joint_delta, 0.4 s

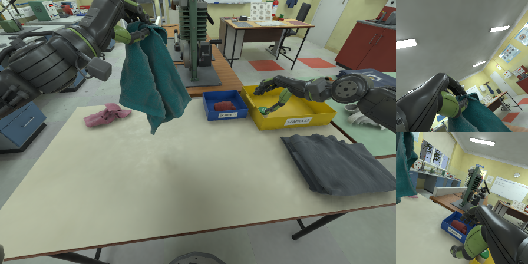R joints 88 54 -81 92 103 -34 6, 596 -150 229, 18 49 -85, 81 42 41, 63, tips 15 8 124, 21 86 125, 4 86 125, -13 86 122, -28 89 109. L joints 87 71 -61 126 19 -34 74, 523 200 449, 86 -35 -38, -35 14 -93, 5, tips 18 -41 122, 21 -60 126, 4 -61 126, -13 -56 122, -28 -57 109. Torso joints 336. Base. Head 8 44. Camera 104 12 529, 71 10 -70, 14 -99 0

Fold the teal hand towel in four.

R465501523504568515553501t500500500i500500500m500500500r500500500l500500500 L514518476455573628455495t499489496i499510496m500505498r500501500 B500500500 E500500
